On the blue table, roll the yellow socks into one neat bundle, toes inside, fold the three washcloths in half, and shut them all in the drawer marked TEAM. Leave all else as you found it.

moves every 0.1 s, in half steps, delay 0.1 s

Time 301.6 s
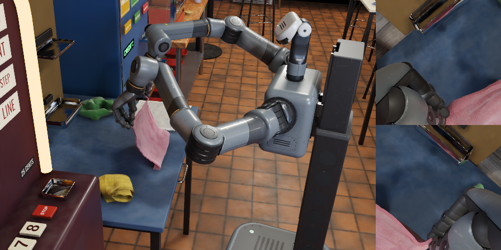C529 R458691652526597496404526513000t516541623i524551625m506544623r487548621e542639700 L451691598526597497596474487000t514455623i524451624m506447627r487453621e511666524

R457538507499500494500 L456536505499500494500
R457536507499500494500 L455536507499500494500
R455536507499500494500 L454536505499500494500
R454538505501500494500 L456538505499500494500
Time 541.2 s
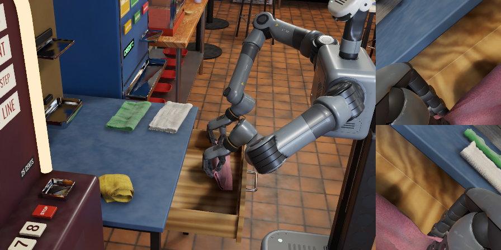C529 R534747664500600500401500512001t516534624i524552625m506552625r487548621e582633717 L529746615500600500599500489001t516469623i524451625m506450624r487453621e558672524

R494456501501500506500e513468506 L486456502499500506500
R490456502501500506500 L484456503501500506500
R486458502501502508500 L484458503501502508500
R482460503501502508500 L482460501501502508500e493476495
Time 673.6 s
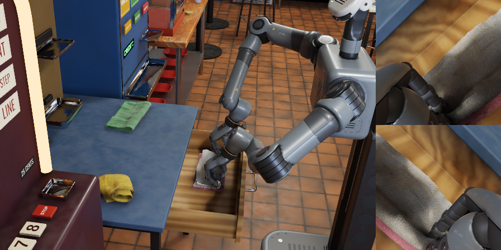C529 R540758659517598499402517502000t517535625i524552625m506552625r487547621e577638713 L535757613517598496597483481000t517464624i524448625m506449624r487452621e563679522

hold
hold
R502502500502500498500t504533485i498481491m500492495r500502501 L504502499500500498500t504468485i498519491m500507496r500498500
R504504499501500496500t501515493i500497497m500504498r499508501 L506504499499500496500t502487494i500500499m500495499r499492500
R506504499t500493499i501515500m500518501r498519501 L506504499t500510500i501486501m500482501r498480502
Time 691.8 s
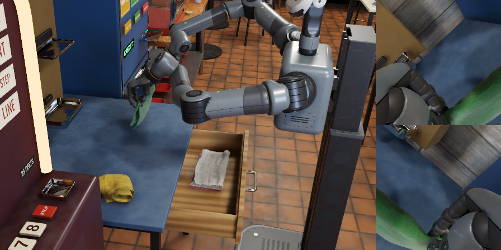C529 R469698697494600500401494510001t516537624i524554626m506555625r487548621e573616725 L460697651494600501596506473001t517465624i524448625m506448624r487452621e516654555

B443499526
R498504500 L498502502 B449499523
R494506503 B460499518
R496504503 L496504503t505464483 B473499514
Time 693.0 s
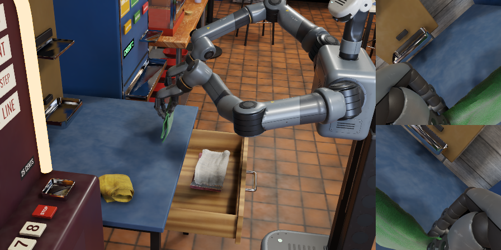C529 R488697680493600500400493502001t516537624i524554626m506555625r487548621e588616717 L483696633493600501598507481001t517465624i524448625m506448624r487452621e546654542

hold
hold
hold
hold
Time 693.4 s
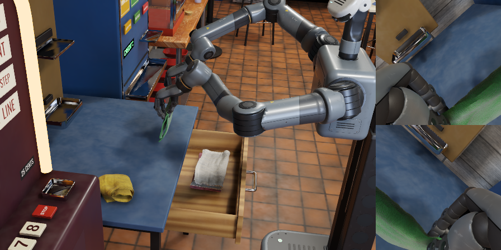C529 R488698680493600500400493502001t516537624i524554626m506555625r487548621e588616717 L483696633493600501598507481001t517465624i524448625m506448624r487452621e546654542

hold
hold
hold
hold
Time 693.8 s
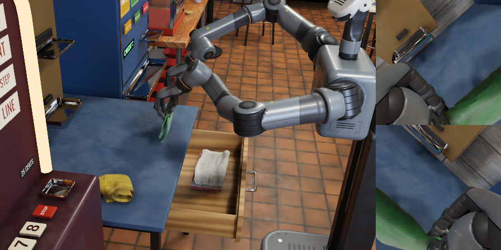C529 R488698680493600500400493502001t516537624i524554626m506555625r487548621e588616717 L483696633493600501598507481001t517465624i524448625m506448624r487452621e546654542

hold
L500500502
R500500502
hold
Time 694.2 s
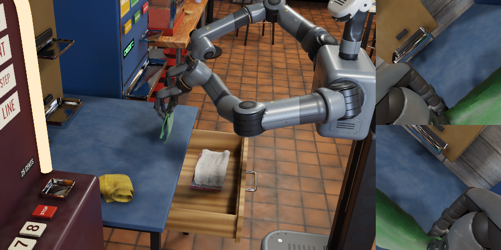C529 R488698680493600500400493502001t516537624i524554626m506555625r487548621e588616717 L483697633493600501598507481001t517465624i524448625m506448624r487452621e546654542

hold
hold
R502498498 L502498498
R507500495 L507500495
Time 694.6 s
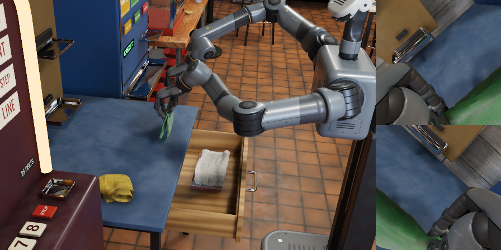C529 R488698680493600500400493502001t516537624i524554626m506555625r487548621e588616717 L483696633493600501598507481001t517465624i524448625m506448624r487452621e546654542

R515500492 L515500492
R524500488 L522500486
R530500483 L528500483
R533500479500502502500 L533502481500502500500
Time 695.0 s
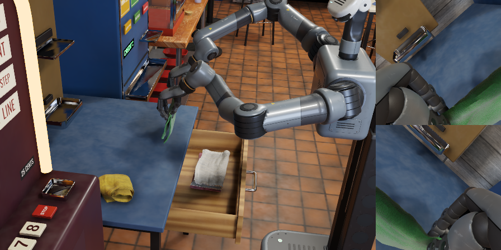C529 R493698677493600500400493502001t516537624i524554626m506555625r487548621e590615718 L487696631493600501598507481001t517465624i524448625m506448624r487452621e547654538

R537502478 L535504478
R537502478 L537506478
R537504478 L535506480500500502500
R535504478500500500500 L535508480
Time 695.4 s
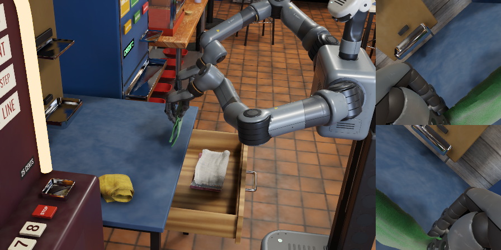C529 R501699672492600500400492503001t516537624i524554626m506555625r487548621e593612719 L495697626492600502598508480000t517465624i524448625m506448625r487452621e549656531

R533506481 L533508481500502500500e511498470
R533508481500500502500 L533510481500502500500
R535512478 L533512481
R535516478500500502500e502494498 L535518480500500502500
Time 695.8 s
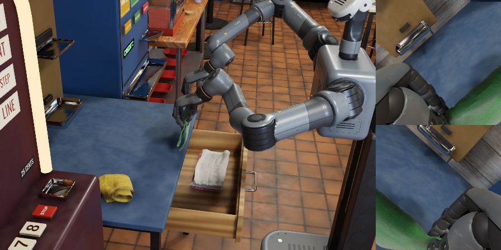C529 R507700669491600500400491503001t516537624i524554626m506555625r487548621e595612719 L502699622491600502597509479000t517465624i524448625m506448625r487452621e551656527

R533522481500500502500 L533522481
R531526481500500502500 L532528483500500502500
R528532483500500502500 L528532483500500502500
R522534486501500504500 L522534486498500502500
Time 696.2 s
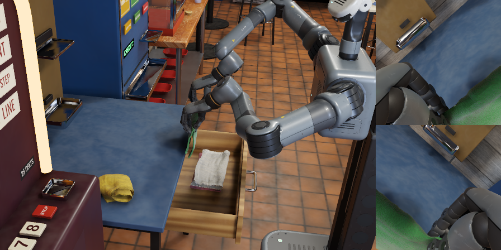C529 R515706664489599500401489503001t516537624i524554626m506555625r487548621e594612719 L509705618489599503597511479000t517465624i524448625m506448625r487452621e555660520

R517534489 L517534489498500502500
R513536492 L513538492500500502500
R509538494500500502500 L511538494e509516493
R507538495 L509538494e507512495
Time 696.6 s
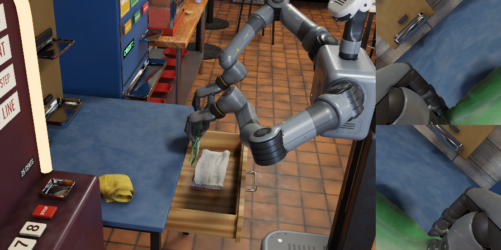C529 R518714662487599500401487504001t516537624i524554626m506555625r487548621e591616719 L512713616488599503597513480000t517465624i524448625m506448625r487452621e557664518

R505536495 L505536495500500502500e506512497
R504528497 L504530497
R502520500500500502500 L502522500
R500510500 L502510500
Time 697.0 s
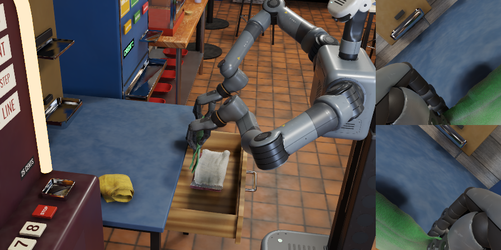C529 R518720662487599500401487503001t516537624i524554626m506555625r487548621e588619718 L513719615487599503597513480000t517465624i524448625m506448625r487452621e558666518

hold
hold
hold
hold
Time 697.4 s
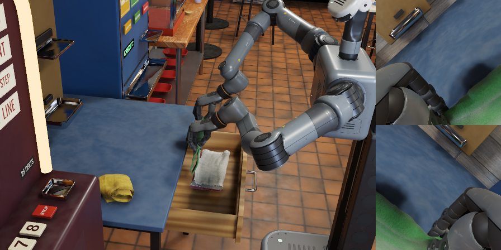C529 R518721662486599501401486503001t516537624i524554626m506555625r487548621e588620718 L513720615487599503597513480000t517465624i524448625m506448625r487452621e558666518

hold
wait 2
R500504500 L500504500
R500508500 L500510500
R502514500 L500516500
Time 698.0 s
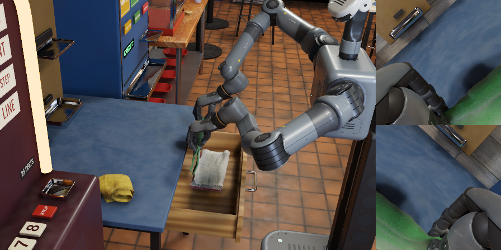C529 R518721662486599501401486503001t516537624i524554626m506555625r487548621e588620718 L513720615487599503597513480000t517465624i524448625m506448625r487452621e558666518

R502518500 L502518500
R502522500 L504520499
R502522500 L504522499
R504522499 L504522499500502502500
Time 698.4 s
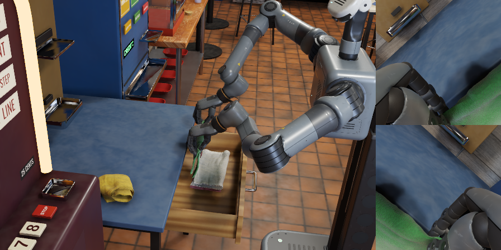C529 R519726662486599501401486504001t516537624i524554626m506555625r487548621e586623718 L513725615487599503597513480000t517465624i524448625m506448625r487452621e559669519

R508522499 L506522499
R512520498 L512522498
R514520498 L514520498i498523489
R516516499500500498500 L516516497500500498500
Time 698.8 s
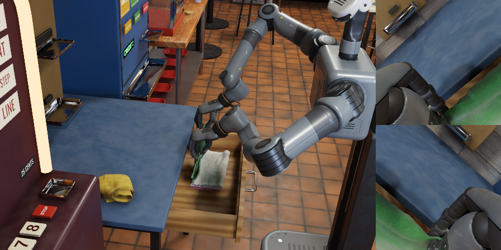C529 R521730661486599501401486503001t516537624i524554626m506555625r487548621e585626718 L515729615486599503597514479000t517465624i524448625m506448625r487452621e560671518

R518514499499500496500 L518514497499500496500e500500500
R520514499499500496500 L520512497499500496500
R522512497499500496500e498500498 L520512497497500496500
R522512497499500496500 L522512497497500496500
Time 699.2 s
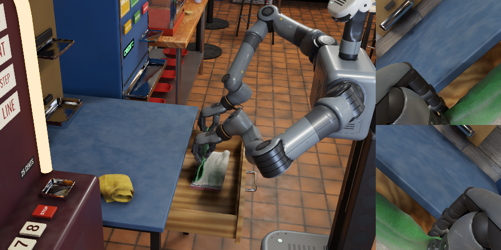C529 R525733661489599500401489504001t516537624i524554626m506555625r487548621e585627718 L519732614489599503597512479000t517465624i524448625m506448625r487452621e561672518

R520512497501500496500 L522514499499500496500
R518514497501500496500 L520514499499500494500
R518514497499500496500 L518514499499500494500
R518516499499500494500 L516516497499500494500
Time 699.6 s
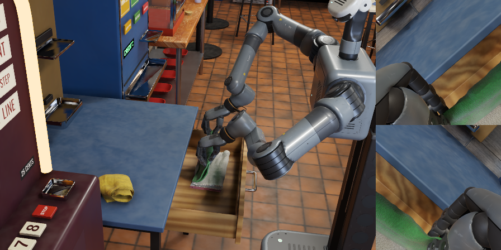C529 R529736660492600500400492504001t516537624i524554626m506555625r487548621e584628718 L523735614492600502597508479000t517465624i524448625m506448624r487452621e562673518

R516516499499500494500 L516518497499500494500
R516518497499498494500 L516518497499500494500
R514518498501498494500 L516518497499500494500
R514518498501500494500 L514518498499500494500
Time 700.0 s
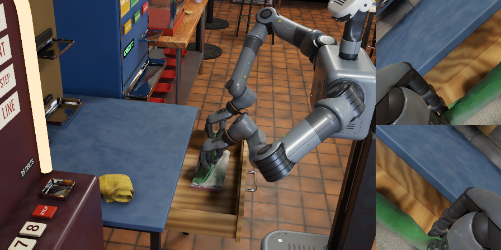C529 R533740660496600500400496503001t516537624i524554626m506555625r487548621e584630718 L527739613496600501598504479000t517465624i524448625m506448624r487452621e562675518

R514518498499500494500 L512518498499500494500
R512518498499500494500 L512518498499500494500
R508518499 L510516500497500496500
R506514499499500496500 L506512499497500496500
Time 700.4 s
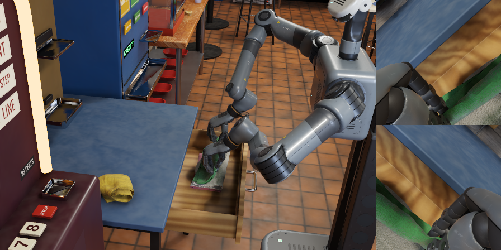C529 R536745659500600500400500503001t516537624i524554625m506555625r487548621e582632717 L530744613501600500598499479000t517465624i524448625m506448624r487452621e563677518

R504510499499500496500 L504510499
Le498496500
hold
hold
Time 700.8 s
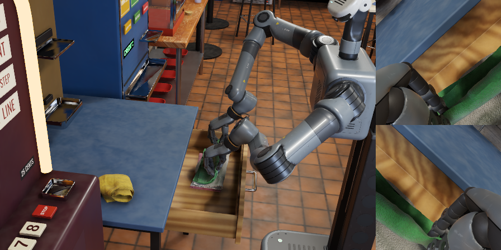C529 R536746659502600500400502503001t516537624i524553625m506555625r487548621e582633717 L531745613502600499598498479000t517465624i524448625m506448624r487452621e563677519

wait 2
R498496500 L498496500
R496494501500500502500 L494492501
R494490501 L490488502500500502500
R492488501501502504500 L488486502501500504500
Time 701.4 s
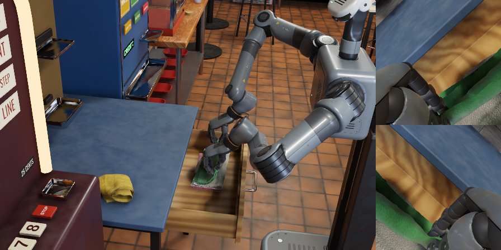C529 R536745659501600500400501503001t516537624i524553625m506555625r487548621e582632717 L530744613502600499598498479000t517465624i524448625m506448624r487452621e563677519

R490484502501502504500 L484484503503502504500
R490484502501500504500 L482482503503502504500
R488482502501500504500 L482480503501502506500
R488484504501502504500 L483482505
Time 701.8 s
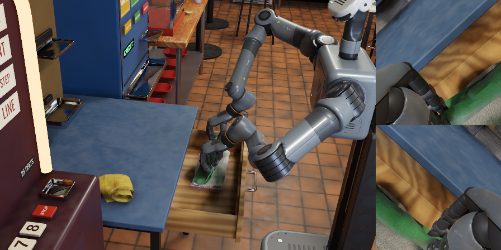C529 R534742660498600500400498504001t516537624i524554625m506555625r487548621e582631717 L527741614499600501598501478000t517465624i524448625m506448624r487452621e562675518

R488482504499502506500 L483482505501500504500
R488482504499502506500 L483482505501502506500
R488482504501502504500 L482480503501502506500
R488482502501504504500 L482480503501504506500
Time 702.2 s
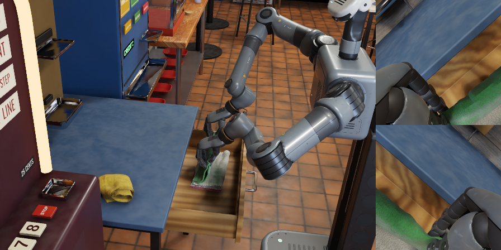C529 R531738661495600500400495506001t516537624i524554626m506555625r487548621e584629718 L523737615495600501597505477000t517465624i524448625m506448624r487452621e561674519

R486482504501504506500 L483482505501504506500
R486482504501504506500 L483482505503504504500e494486499
R488484504501504506500 L485484504503504504500e494486499
R490486504 L486486504501504504500
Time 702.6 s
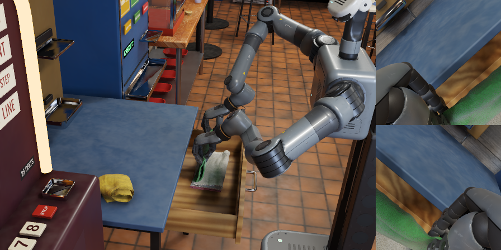C529 R528735661491600501401491508001t516537624i524554626m506555625r487548621e585628718 L519733616491600502596509475000t517465624i524448625m506448624r487452621e560672518

R492488503501502504500 L488488504501502504500
R494490503 L492492501
R500498500 L498500500500502502500
R502506500500502500500 L502506500500502500500
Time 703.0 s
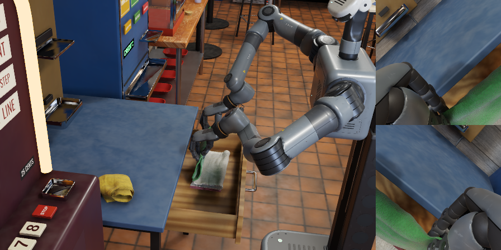C529 R526732662488599501401488510001t516537624i524554626m506555625r487548621e585627719 L516730617489599503596512473000t517465624i524448625m506448624r487452621e560670519

R506512501500502498500 L506512501500502498500
R509514503500502498500e493502493 L507514503500502498500
R510518500500502498500e491504493 L508516501500502498500
R512518498500502498500e493512497 L512518500500502498500
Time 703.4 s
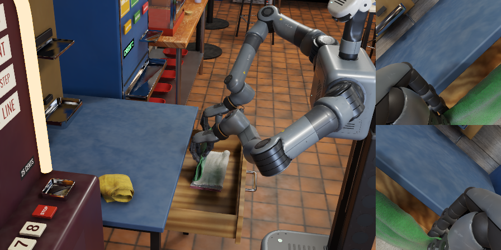C529 R527734662489599501401489511001t516537624i524554626m506555625r487548621e584628718 L517733617489599503595511472000t517465624i524448625m506448624r487452621e560671519

R512516498499500496500 L514518500499502496500
R514516500499500496500 L514518498
R514516500499500496500 L514516498497500496500
R516516497499500496500 L516518497
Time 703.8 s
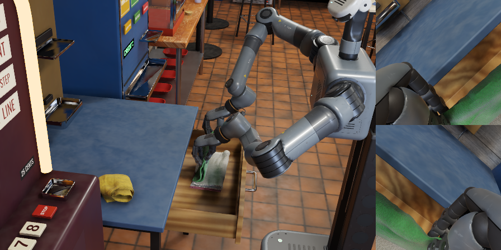C529 R530738662492600501401491512001t516537624i524554626m506555625r487548621e583630718 L520737616492600503595509471000t517465624i524448625m506448624r487452621e561673519

R514518498499500496500 L514518498499500496500
R514518498499500496500 L514518498499500494500
R512516498499500494500 L512518498497500494500
R512516498499500494500 L512518498497500494500
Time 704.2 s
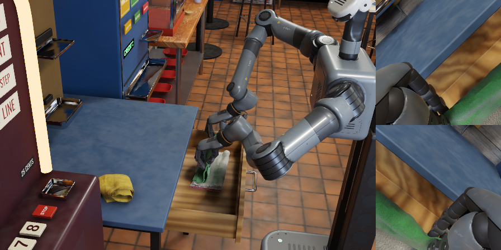C529 R533742662495600500401495512001t516537624i524554625m506555625r487548621e583632717 L523741616495600502595505471000t517465624i524448625m506448624r487452621e562675519

R512516498499500494500 L512516498499500494500
R510514498499500494500 L510514498499500494500e498498502
R508510499 L508510499
R504508499500500498500 L506506499500500498500
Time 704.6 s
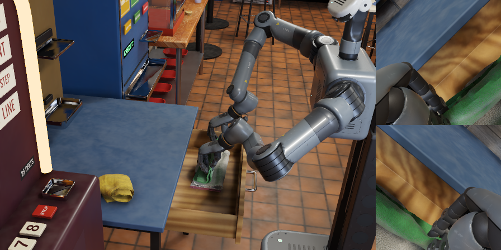C529 R536745661499600500401499512001t516537624i524553625m506555625r487548621e582634717 L526744616499600500596501471000t517465624i524448625m506448624r487452621e562675519

R502504500500500498500
hold
hold
R502502500500500498500i498478490 L502504500500500498500
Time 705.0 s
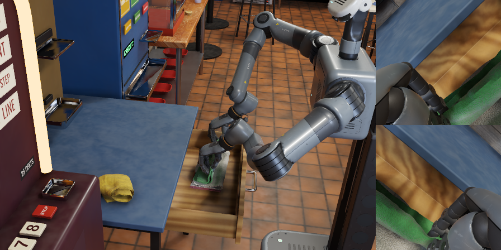C529 R536746661500600500401500512001t516537624i524553625m506555625r487548621e582634717 L526745616500600500596500471000t517465624i524448625m506448624r487452621e562676519

R504504499499498496500 L504506499
R506508499499498496500 L508510499497498496500
R508512499499498496500 L510512498497498494500
R508514499501498494500 L512514500499498492500
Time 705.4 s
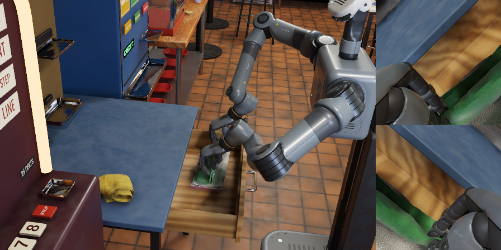C529 R537748661503600499401503511001t516537624i524553626m506555625r487548621e581634717 L528747615503600499596497472000t517465624i524448625m506448624r487452621e562676520

R508516499501498492500 L512516500499498492500m500510495
R508516499498498490500 L512518498497498492500
R508518499498498490500 L510518496497498492500
R506516499499498492500 L510516498499498492500
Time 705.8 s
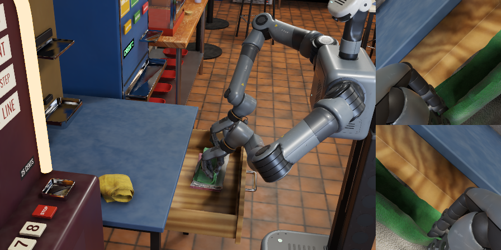C529 R539751661508600499401509510001t516537624i524553626m506555625r487548621e580635716 L530750615508600498596492473000t517465624i524448625m506448624r487452621e562678521

R504516499499498492500 L508514499499498492500
R504512499 L506512499497498494500
R502508500499498496500 L504508499497498496500
R502504500 L502504500500500498500
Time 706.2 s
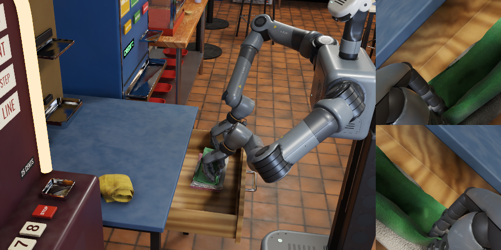C529 R540754660513599499401513509001t516537624i524553626m506555625r487548621e579636715 L532753615513599496596487474000t517465624i524448625m506448624r487452621e562679522

R500502500500500498500
hold
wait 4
R500500502
hold
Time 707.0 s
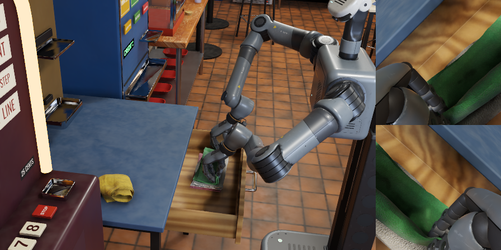C529 R540754661514599498401514508001t516537624i524553626m506555625r487548621e579636714 L532753615513599496596486474000t517465624i524448625m506448624r487452621e562679522

hold
hold
R502502500t505533485i499482492m500491496r500502500 L502502500500500498500t504468486i498519492m500507496r500498500
R504504499499500496500t503514494i500497497m500503498r499511501 L506504499499500496500t502486495i500503498m500496499r499493500
R506504499t501490499i501515499m500515500r498521501 L508504499t500508500i501485500m500482501r498478500
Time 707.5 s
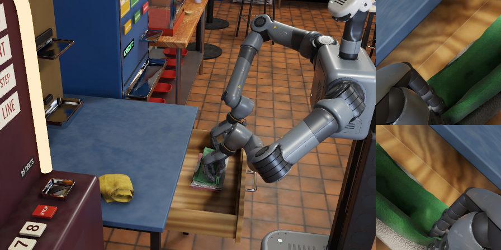C529 R541755661515599498402515508001t516537624i524554625m506556625r487551621e579636714 L533754615515599496595485474001t517465624i524448625m506447624r487450621e562679522

R506502499t501482499i502520499m500514499r498523500 L508504499500500498500t500516500i502478500m500478501r498476500
R508502499502500498500t501480500i502520499m500517500 L506502499500500498500t500518499i502477498m500481500
R508500499t500487500i501512500m500509500r499508499 L506500499499500496500t500512499i501485498m500491499r499491500
R506498499500500498500t500496500m500505500 L506498499t500504499i500495499m500498499
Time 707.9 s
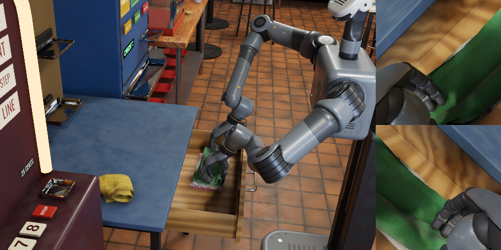C529 R542755660517599499402517508036t517520623i526573624m506572624r485572621e578636714 L534754615516599496595483474036t517480624i526427625m506426625r485428621e562679522

R506498499i500500501 L506498499m500501500e494492501
R506496499500500498500t500501500i500499500m500499500 L506496499498500498500t500499501i500502501e494492501
R506496499499500496500 L504494499497500496500
R504494499i500499500 L504494501t500495500i500501500r500504500
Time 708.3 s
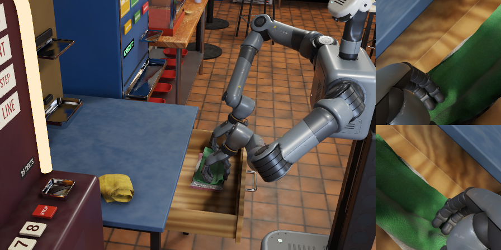C529 R543755660518598498402518509039t517519623i526575625m506574624r485574621e579636714 L535754614518598495595482474039t517481623i526425625m506426624r485426621e562678522

R502492500 L502490502t501490498i500504499m500502499r500505500
R502486500 L500486500t500501500i500500499m500500501r500499500
R500482500 L500482500t500503500i500499500m500499500
R498476500 L500476500
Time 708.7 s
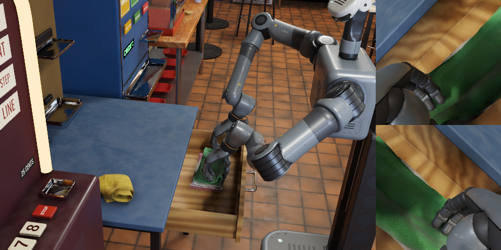C529 R544752660519598498402519508038t517519623i526574625m506574624r485574621e580634715 L536751614518598495595481474035t517478623i526427624m506426625r485427621e561677521

R498470500 L498470500
R496462501500500502500e511466504 L494462501502500502500
R494456501501500504500 L492456501503498504500
R490450502501500504500 L490450502501498504500
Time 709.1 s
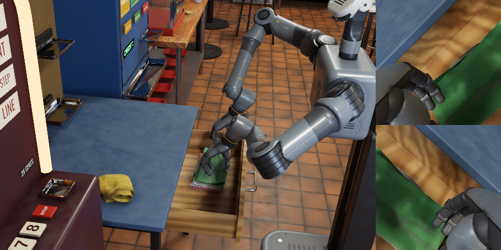C529 R543744660517598498402517509038t517519623i526574625m506574624r485574621e582627716 L535743614517598496595482475038t517480623i526426624m506425624r485426621e561674520

R488446502501500504500 L486444504501500504500
R484442503501500504500 L485442504501500504500e487468496
R482444503501500504500 L482444503501500504500
R482450501501500504500 L482450503501500504500
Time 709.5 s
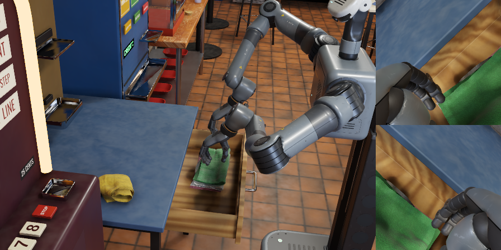C529 R540733661514599499401515509038t517519623i526574625m506574624r485574621e586622718 L532732615514599496596485474038t517480623i526426624m506425624r485426621e559670519

R484458501501500504500 L484458503501500504500
R486466502 L486466502
R490476502 L490476502
R494488501 L494488501
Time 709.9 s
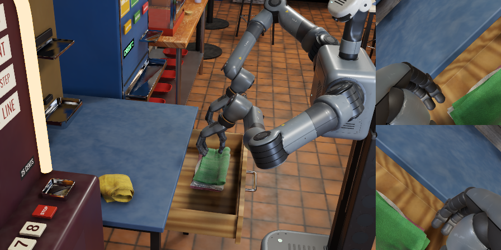C529 R536724661512599499401512509038t517519623i526574625m506574624r485574621e590617719 L528723615512599496596488474038t517480623i526426624m506425624r485426621e557665519

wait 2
L500500500
L500498498t500504500i500497500m500497500r500497500
L492492489500496502500t500509500i501491500m500492500r499491500
L484484478500494502500t500514500i501486500m500487500r499487500
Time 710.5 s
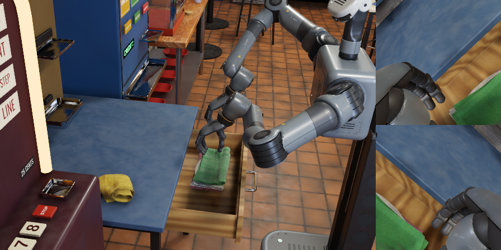C529 R536724661512599499401512509038t517519623i526574625m506574624r485574621e590617719 L528723615512599496596488475041t517482623i526425624m506424624r485424621e557664518

L474474466500490502500t500517500i502483500m500483500r499485500
L465464457503488504500t500518500i502483500m500482500r498484499
L457460448501486504500t500518499i502484500m500482500r498483499
L452458443501484504500t500514498i501488499m500486500r499485500e514462471
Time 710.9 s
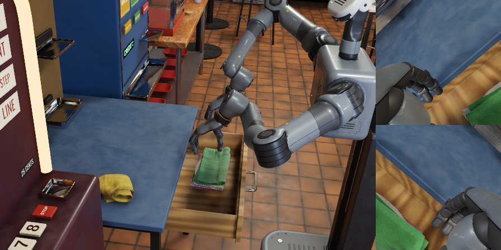C529 R536724661512599499401512509038t517519623i526574625m506574624r485574621e590617719 L522718609510599498598490481075t517499624i528407625m506407625r483408621e559661514

L448460443501482504500i501493499r499490500
L446462444501482504500
L446466444501482504500
L444470444499482504500
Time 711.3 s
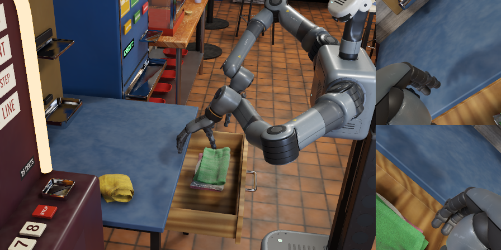C529 R536724661512599499401512509038t517519623i526574625m506574624r485574621e590617719 L511709596508600500599492493096t517512622i529395624m506393625r482393621e563654508

L445476446499484504500
L443480446499484506500
L443488446501484506500
L441492447501484504500
